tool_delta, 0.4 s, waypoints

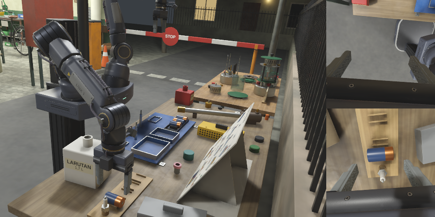R -115 507 676, 0 100 0, 91 0 -42, 86. L -14 120 1696, 0 100 0, -42 0 -91, 110. Base. Camera 592, 3 35 94, 100 -7 0

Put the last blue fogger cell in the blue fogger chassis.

R507501544500501501500 L500500500500500500500 B500500500
